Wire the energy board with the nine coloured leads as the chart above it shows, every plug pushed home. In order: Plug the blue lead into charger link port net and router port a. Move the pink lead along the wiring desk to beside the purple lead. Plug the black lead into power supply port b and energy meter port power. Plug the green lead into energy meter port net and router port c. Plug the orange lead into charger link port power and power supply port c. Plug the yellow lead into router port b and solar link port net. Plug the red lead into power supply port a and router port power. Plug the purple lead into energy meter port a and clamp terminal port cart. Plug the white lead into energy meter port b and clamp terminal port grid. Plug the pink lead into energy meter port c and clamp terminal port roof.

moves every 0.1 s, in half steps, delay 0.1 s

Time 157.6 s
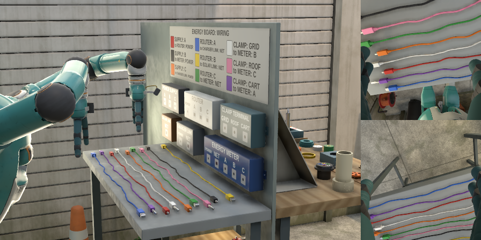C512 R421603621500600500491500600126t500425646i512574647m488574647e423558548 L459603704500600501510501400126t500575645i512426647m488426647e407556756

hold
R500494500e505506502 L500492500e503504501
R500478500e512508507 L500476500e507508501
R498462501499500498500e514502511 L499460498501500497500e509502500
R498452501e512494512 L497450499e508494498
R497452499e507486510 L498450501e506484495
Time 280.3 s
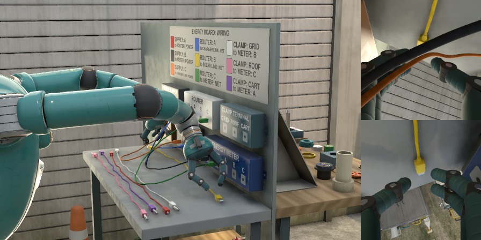C512 R520626601535574442594473521026t500478646i512521647m488521647e474561568 L468626741479574563425529441026t500522645i512479647m488479647e411563722

hold
L499502503
hold
hold
R503502501
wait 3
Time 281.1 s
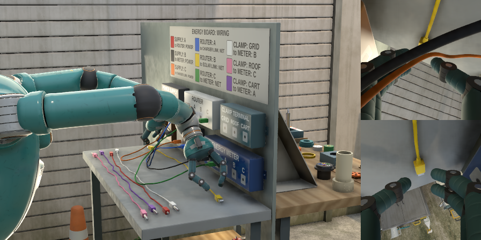C512 R520626601535574442594473521026t500478646i512521647m488521647e474561568 L469627741479574564424529441026t500522645i512479647m488479647e411564722

L496498506
L494496512496496506500
L493492517496494506500
L490490520496494506500
R501500502 L490490520496494506500
L492492520
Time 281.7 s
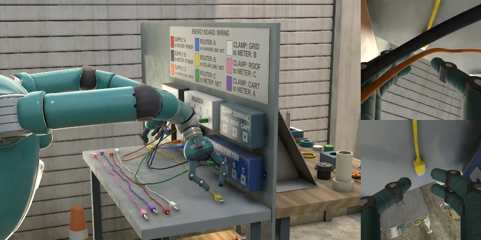C512 R520626600534574442594473521026t500478646i512521647m488521647e474561568 L467625743477574564424528441026t500522645i512479647m488479647e410563723

L493494517494494505500
hold
hold
hold
L493506517487492500500
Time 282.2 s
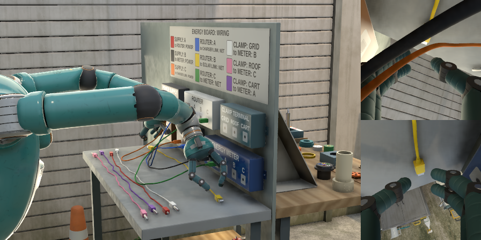C512 R520626601535574443594473521026t500478646i512521647m488521647e474561568 L466624744476572566423528442026t500522645i512479647m488479647e410563723

L489514523486490498500
L487516528484490499500
L487516528485490501500
hold
L491508522
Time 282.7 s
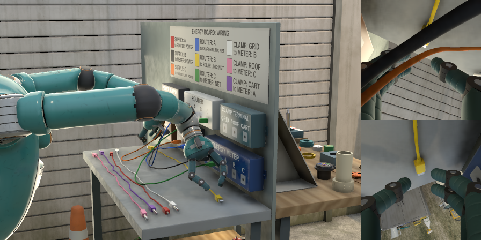C512 R520626600535574443594473521026t500478646i512521647m488521647e474561568 L465627746478574563425528440026t500522645i512479647m488479647e408564725

hold
hold
L499498516
L504490509
L516478497
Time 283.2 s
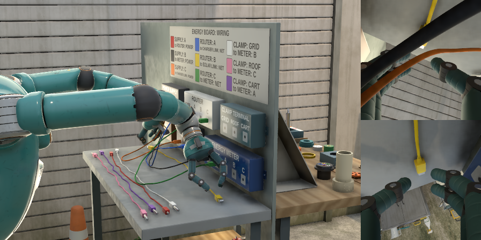C512 R520626600535574443594473521026t500478646i512521647m488521647e474562568 L465627746476576561425526439026t500522645i512479647m488479647e408564725

L526468485497492504500
L535460472
L538456464494492505500
L534460468
L530464475
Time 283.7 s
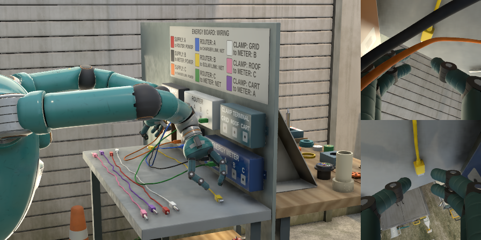C512 R520626602535574442594473521026t500478646i512521647m488521647e474561569 L468622742479575563425529440026t500522645i512479647m488479647e409562724

L527468474
L525474468
hold
hold
hold
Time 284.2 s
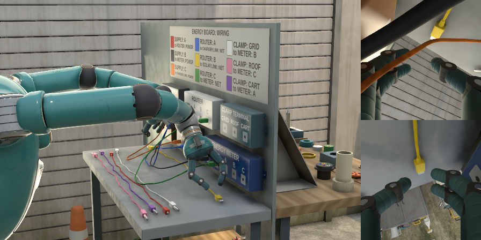C512 R520626601535574442594472521026t500478646i512521647m488521647e474561568 L469619744480570568428537441026t500522645i512479647m488479647e411561722

L523486451
L523492445468496522500e540498454
L524500438463496524500e545502450
L526514428458496529500
R505504502 L505504502500500500500
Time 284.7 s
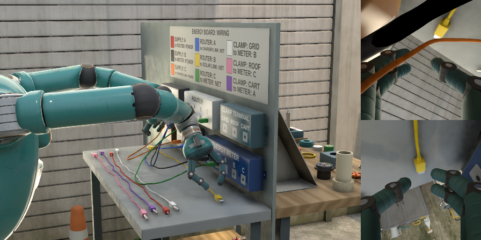C512 R520625601535574443594472521026t500478646i512521647m488521647e474561568 L470619745480569569429539441026t500522645i512479647m488479647e411560721

hold
hold
L508514461475496517500i500494501
Li500493501
Li500497500
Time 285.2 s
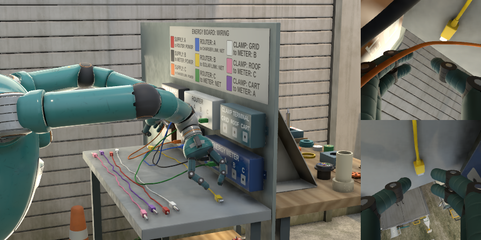C512 R520626602535574442594473521026t500478646i512521647m488521647e474561569 L470620746488568572428544447025t500522645i512481646m488479647e408560725

Li500499500
L504492503
hold
Li500501500
hold
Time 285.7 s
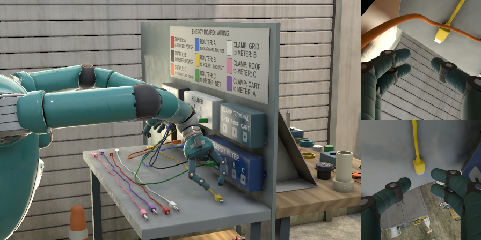C512 R520626601535574442594473521026t500478646i512521647m488521647e474561568 L470620745484568571429542444026t500522645i512478647m488479647e410561723

hold
L496492497
L486492493
L488498493493496508500
L497504493490502511500
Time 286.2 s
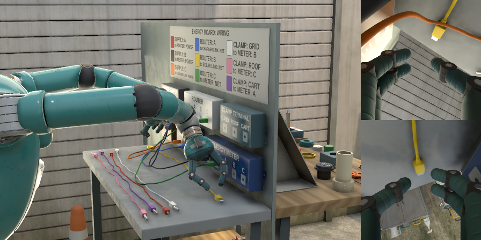C512 R520626601534574442594473521026t500478646i512521647m488521647e474561568 L468620744483569571428540443025t500522645i512479646m488479647e409560724

L502516490487508515500
L506526488482514518500
L506526488482514518500
L503518492486510513500
L503512496493506508500
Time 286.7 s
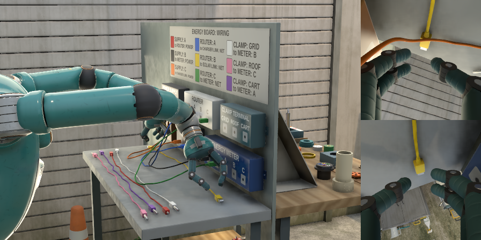C512 R520626601534574442594473521026t500478646i512521647m488521647e474561568 L469625741481575564418524448025t500522645i512479646m488479647e410562723

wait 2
L499500503499498503500
hold
R507502497500498500500 L495502509
R514508493500494500500 L490502520502500499500
R515514489 L484508532503502496500
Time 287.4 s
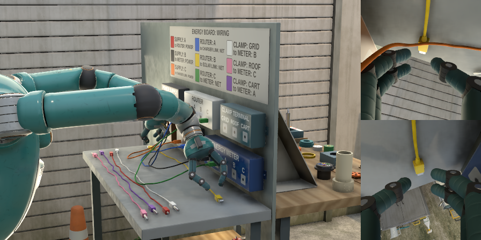C512 R521626601535574443594473522026t500478646i512521647m488521647e474561568 L469626741481575563417522449025t500522645i512479646m488479647e410563723

R509516487500498500500 L480514536503504496500e474494524
R505520487 L484518527
R503526488 L493522514501500497500
R503524492 L501522502
R501516497 L505518491500500500500
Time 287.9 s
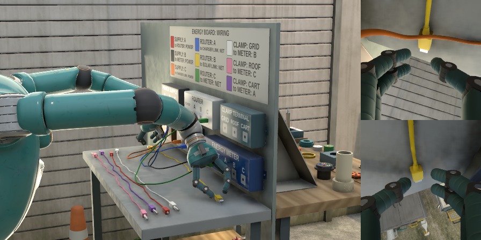C512 R523631597536574444593473524026t500478646i512521647m488521647e474564566 L465630748485574565416525452025t500522645i512479646m488479647e405563728

R500510500 L509510482
L516504477
Rt500498501 L517502479
L511504486
Rt500497501 L506506493
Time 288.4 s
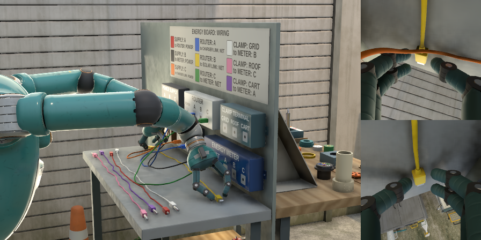C512 R523633597536575444593473524025t500480645i512521647m488521647e474565565 L468633744485574565416525452025t500522645i512479646m488479647e408565725

L502508499
hold
Rt500496502 L503508501
Lt500502501
hold
Rt500495502 Lt500501501i500501500m500502500
R502506504 Lt500497501i500505500m500505500
R499504507t500498501i500498500m500498500 L504504500t500496501
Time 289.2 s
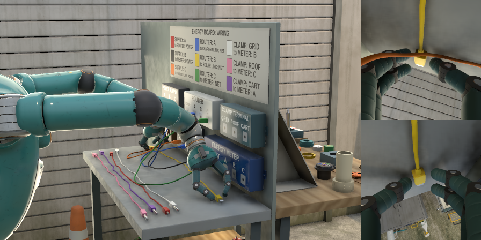C512 R523632597536575444593473524025t500480645i512521647m488521647e474565565 L468633743485574565416525452023t500520645i512480646m488480647e409566724

R499502507t500504500i500494500m500495500 L506504499t500496500i500505500m500505500
Rt500505500 Lt500495500i500505500m500505500
R500502504t500505500i500494500m500495500 Lt500495500i500505500m500505500
Rt500505500i500494500m500495500 Lt500498500i500505500m500505500
Rt500505500i500494500m500495500 Lt500502500i500500499m500505500
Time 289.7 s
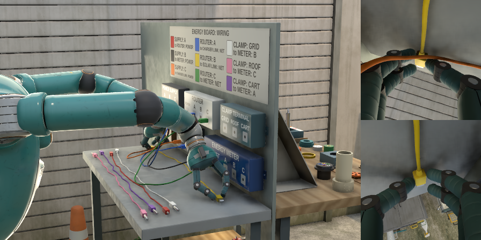C512 R523633598536575444593473524014t500484646i512515647m488516647e474565566 L469634743485574565416525452011t500514646i512485647m488488647e409566724

Rt500501500i500499500m500495500 Li500500499m500505500
Rm500495500 Lm500505500
Rm500495500 Lt500498499i500502499m500502499
Rt500500499i500499499m500495500 Lt500483493i500514495m500511494
Rt500503499i500496499 Lt500471484i500524489m500521488
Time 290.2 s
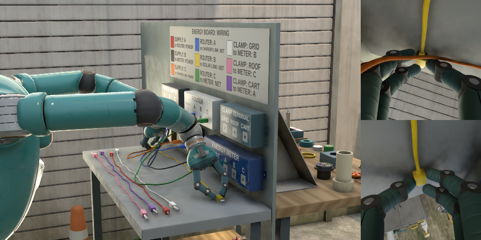C512 R523633598536575444593473524010t500485646i512515648m488509647e474565566 L469634743485574565416525452008t500515645i512485646m488493646e409566724

Rt500518492i500485494m500488494 Lt500471482i500526487m500520488
Rt500531483i500475488m500479488 Lt500477487i500525488m500508496
Rt500535476i500469483m500476484 Lt500484492i500523490m500505498
Rt500532478i500467481m500483488 Lt500490496i500519493m500501501
Rt500530479i500464480m500485490 Lm500502500
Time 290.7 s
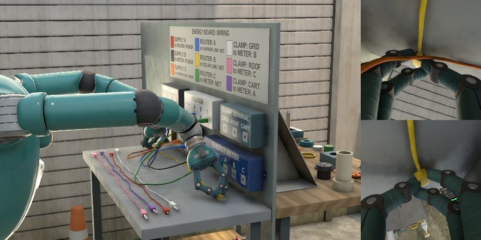C512 R523633598536575444593473524000t500492643i512515647m488495640e474565566 L469634743485574565416525452000t500509643i512484647m488503641e409566724

Rt500529481m500486491 Lt500488495i500519492m500502499
Lt500483491i500522490m500505496
Lt500485493i500520492m500504498
Lt500487494i500519492m500503499
hold
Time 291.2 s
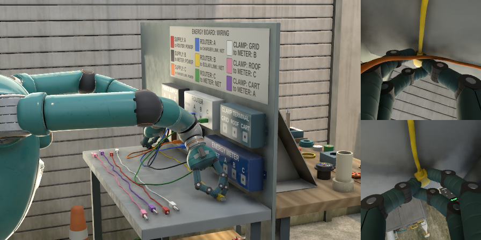C512 R523633598536575444593473524000t500492643i512515647m488495640e474565566 L469634743485574565416526452000t500510644i512485647m488503642e409566724

hold
hold
R501498502 L500498500
R500492500 L498492501
R493482499 L492482497
R480472496t500528482i500463479 L482470491
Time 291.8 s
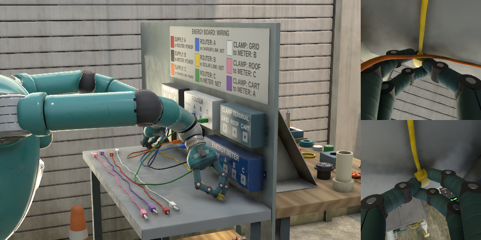C512 R523632598536575444593473524000t500492643i512515647m488495640e474564566 L468633743485574565416525452000t500510644i512485647m488503642e409566725

R457466489 L459462480
R434464483e499458465 L436460468e460462528
R418468477e493438468 L419466461i500520491
R409474472e489428477 L410474459t500483491i500524489m500506496e453460527
R404484470e487434482 L405482459t500479489i500526488m500509495e459450517
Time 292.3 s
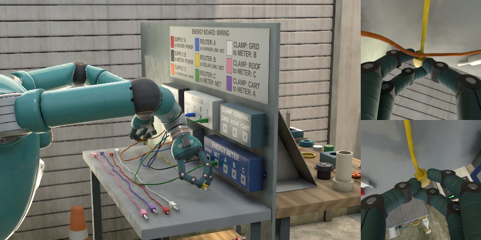C512 R509623594537574444593473524000t500492643i512515647m488495640e474554559 L455623736486574565416526452000t500510644i512485647m488503642e400558731

R403486469500500500500e487444482 L403484460t500476486i500529485m500511493e460446513
R401490465500496500500e485450483 L401488459t500471481m500513492e461454512
R402486467501490502500e487458482 L402484458t500468478i500532483m500515490e462462509
R407482473501482502500e491468480 L414480459499502503500m500515490e473462504
R419476479502474499500t500528483i500463478e497486493 L432476464501506502500e475460499
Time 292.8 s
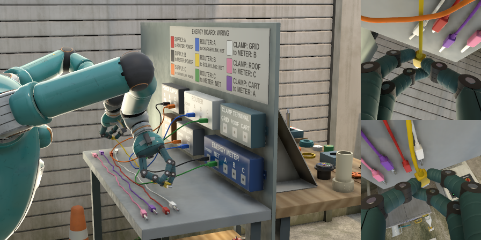C512 R482619586539574446592472529000t500492643i512515647m488495640e470539553 L429618725486575565416526452000t500506642i512487646m488505641e388545735

R447456496504468498500e485464483 L464464471500516500500t500475482i500532482e477452493
R479438517504466500500e478450482 L494452478497526499500t500484489i500521488m500512493e474460492
R503422539502468499500 L517444490496532497500t500484489i500518490m500513493
R516422552502468499500 L529452504498534496500t500483488i500518490m500514492
R523424562504466498500 L535464523498534496500t500482487i500519489
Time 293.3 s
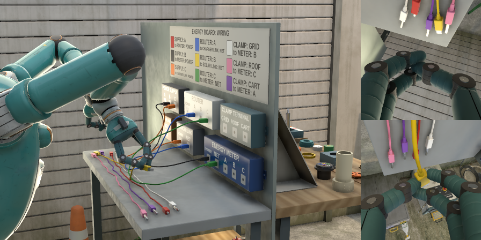C512 R471605588554575462579470553000t500492643i512515647m488494640e465529549 L422607718500575566409527469000t500496637i512499642m488508639e380534735

R525428566504466498500 L539476539498536496500t500481487i500520489m500515491
R524430564502468499500 L541482549498536496500t500481486i500520488
R517456541502480499500 L524490533498522496500t500483489i500518490m500512493
Rt500528483i500462477 L508498512t500488492i500514493m500508496
R502500499 Lt500492495i500510495m500504498
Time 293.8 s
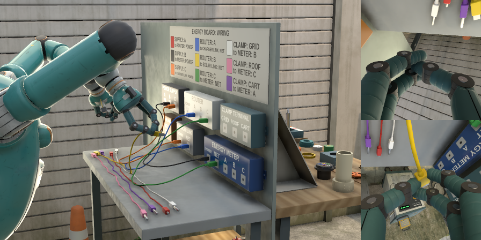C512 R477587604563575481561467572000t500492643i512515647m488494640e461522547 L431600727521576561405530496000t500496638i512499643m488508640e366535740

Lt500497498i500506497m500500501
Lt500502501i500502500m500496502
Lt500508503i500497502m500492504
R500500500 Lt500509504i500496502m500491505
L503504496498496501500t500512504i500493502m500486506
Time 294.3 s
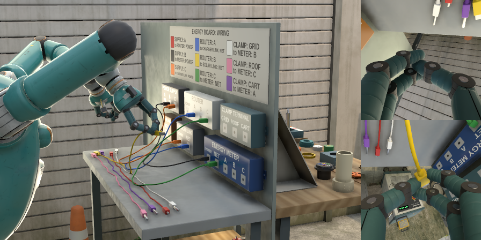C512 R477587604563575481561467572000t500491643i512515647m488494640e461522547 L432600727522576561405530497000t500498640i512497645m488506642e366535740

L506508490498490501500t500519504i500486502m500478507
L510512484497482504500t500524504i500482502m500471507
L512518479494474505500t500523504m500471507
L516522477494470505500i500493500m500478504
L517524476494468505500t500505501m500492500
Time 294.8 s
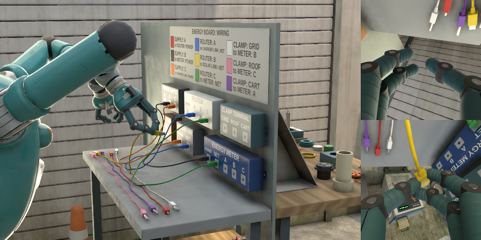C512 R477587604563575481561467572000t500491643i512515647m488494640e461522547 L433603724512578561405528483019t500519643i512480648m488485648e375535737

L517522474494468505500
L516522473494468505500i500500499m500500499
Rt500527484i500462476 L517522474492470506500t500499500
L516522477494472505500
L512518483495478504500t500499501e533506482
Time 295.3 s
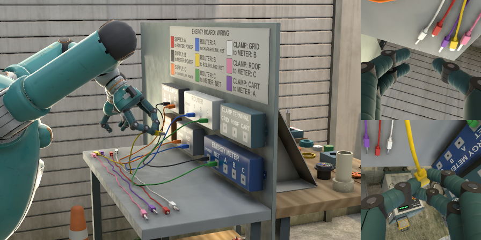C512 R477587604563575481561467572000t500491643i512515647m488494640e461522547 L437610716489582556414520454028t500524644i512478647m488478647e391537731

L508512489497486504500m500501500e520498486
L504504494498492501500e508498494
Li500501500e501504502
Lt500499500m500501499
hold
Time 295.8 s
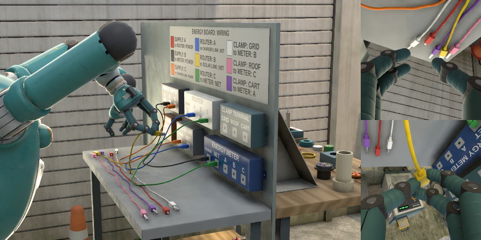C512 R477587604563575481561467572000t500491644i512515647m488494640e461521547 L439612713480583552420517443027t500523645i512478647m488479647e396538728

hold
hold
L486508502502496499500
L469516504504492500500
L456524505509488500500
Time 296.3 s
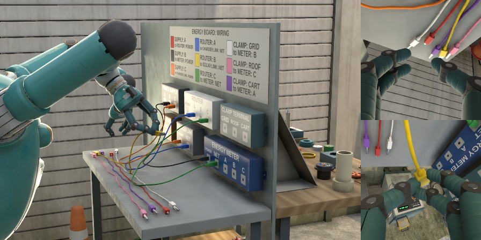C512 R477587604563575481561467572000t500491644i512515647m488494640e461521547 L438613714480583553421518442025t500522645i512479647m488480646e396539729

L448530507512486501500
L444532509512484501500
L444530507511484499500
Ri500462475 L444530507509484500500
L449530509509486500500e494512507
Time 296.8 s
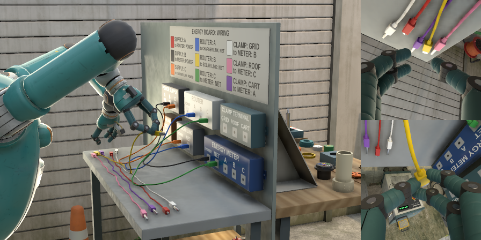C512 R477587604563575481561467572000t500491644i512515647m488494640e461521547 L423621716473577557429524434025t500522645i512479647m488480646e394542731

L462532509507490501500e498510505
L477530509
L488526508
L496524506
L499518503
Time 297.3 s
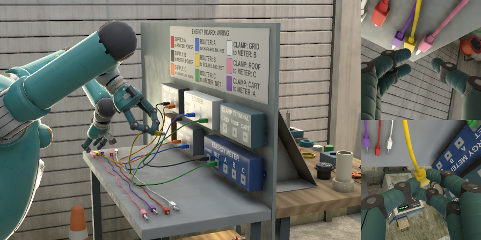C512 R477587604563575481561467572000t500491644i512514647m488494640e461522547 L414629718468574559434527430025t500522645i512479647m488480646e392546733

L500512500
hold
hold
L501508502
hold
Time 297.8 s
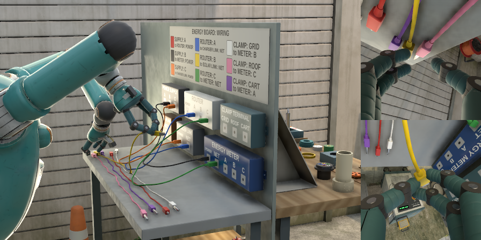C512 R477587604563575481561467572000t500491644i512514647m488494640e461522547 L414631718468574559434528430026t500522645i512479646m488480646e393547733

hold
hold
hold
hold
L498506505
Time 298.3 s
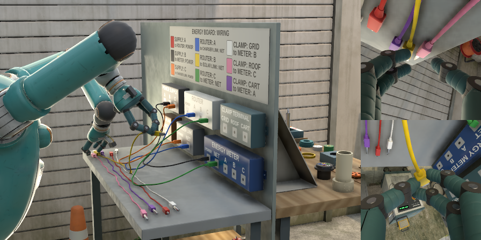C512 R477587604563575481561467572000t500491644i512514647m488494640e461522547 L414631718468574559434528430026t500522645i512479646m488480646e393547733

L494504507
L491504513
L488504517i500500501
L485504520
L483506521
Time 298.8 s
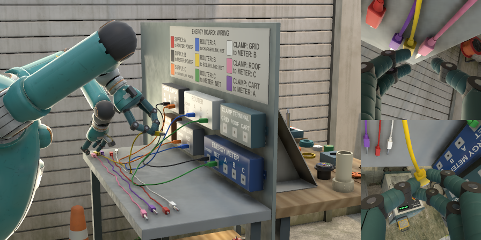C512 R477587604563575481561467572000t500491644i512514647m488494640e461522547 L413631720469574559434527430025t500522645i512479646m488480646e391547735

L483506521i500500501
L483506521
L482506522
L483504521
L489492514
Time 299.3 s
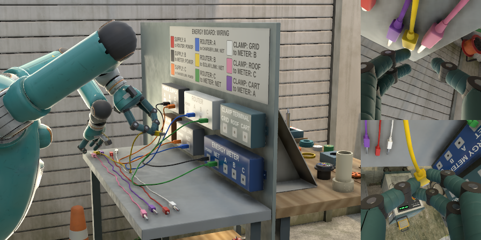C512 R477587604563575481561467572000t500491644i512514647m488494640e461522547 L409631725468574559434527430026t500522645i512479647m488480646e385547738

L497484508
L510482506
Rt500527484i500461474 L520482506
L527486505i500500499
L525490506e514492491
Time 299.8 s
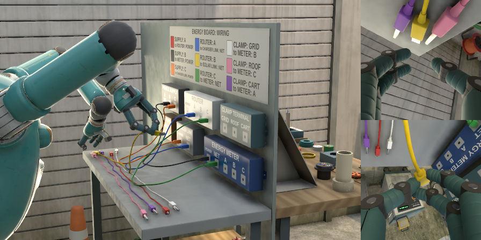C512 R477587604563575481561467572000t500491644i512514647m488494640e461522547 L409628728468574559434527430026t500522645i512479647m488480646e382545739

L515496504e510494493
hold
hold
hold
L503500483
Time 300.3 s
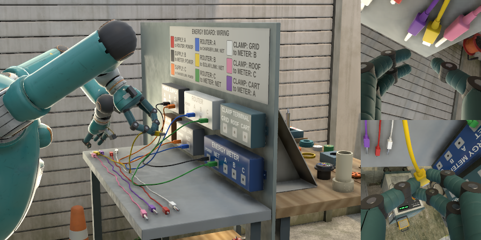C512 R477587604563575481561467572000t500491644i512514646m488494640e461521547 L413627729468574559434527430026t500522645i512479646m488480646e383544737

L506500466
L509502454
L509504449
L508510461500498500500
L506518475
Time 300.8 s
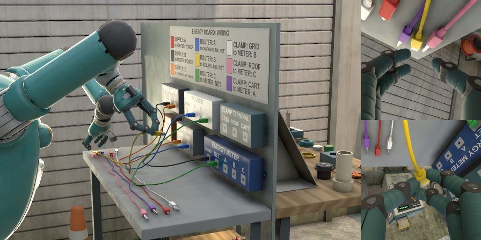C512 R477587604563575481561467572000t500491644i512514646m488494640e461521547 L415627720468574559434527430026t500522645i512479646m488480646e391545734

L504520489
L500516500
L496512506
L492506511
L489502514
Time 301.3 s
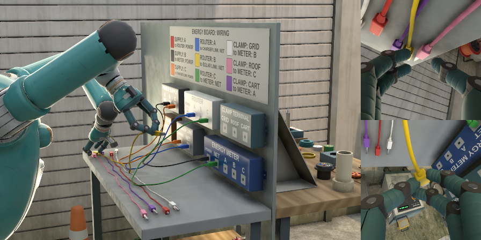C512 R477587604563575481561467572000t500491644i512514646m488494640e461521547 L415631717467574558434527429026t500522645i512479646m488480646e394548733

L487500515e484490508
L487500515
L486500518
L485502520
L484502518
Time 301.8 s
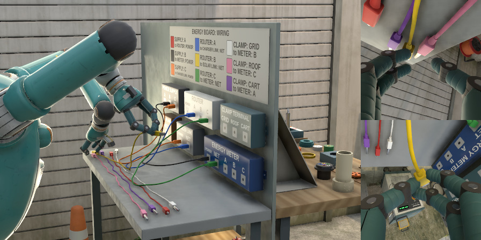C512 R477587604563575481561467572000t500491644i512514646m488494640e461521547 L412631721468574558434527429025t500522645i512479646m488480646e390547735

Rt500527485 L484500518i500500501
L486498518
L491492513
L496486506
L507480506
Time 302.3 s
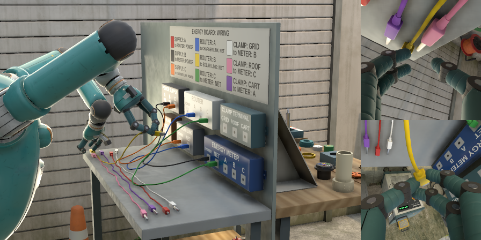C512 R477587604563575481561467572000t500490645i512513646m488493640e461521547 L408631726468574558434527429026t500522645i512479647m488480646e384546738

L519480507
L525484510
L525490510
L515496508
hold
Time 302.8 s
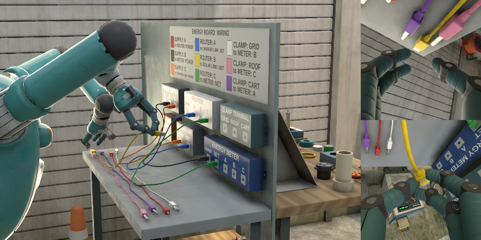C512 R477587604563575481561467572000t500490645i512513646m488493640e461521547 L413626728467574558435527429026t500522645i512479647m488480646e384545737

L500500500
hold
hold
L491502513500508500500i500502499
L482502528500516500500t500493498i500507498m500505499
